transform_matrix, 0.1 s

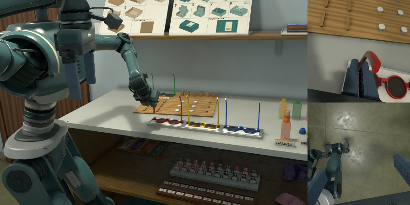R 252 -386 1199, 0 0 -100, -2 -100 0, 110. L 354 379 895, 25 67 -70, 94 -35 0, 4. Base. Camera 440 -1027 1365, -6 95 -31, 100 4 -5
right matrix: 1.000 -0.022 0.001 0.252 -0.022 -1.000 0.000 -0.386 0.001 0.000 -1.000 1.199; gripper: 0.110
left matrix: 0.246 0.936 0.252 0.354 0.650 -0.353 0.673 0.379 0.719 -0.002 -0.695 0.895; gripper: 0.004
base: 0.000 0.000 0.000

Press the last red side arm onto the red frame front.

left matrix: 0.242 0.938 0.247 0.356 0.652 -0.346 0.675 0.380 0.719 -0.002 -0.695 0.883; gripper: 0.000
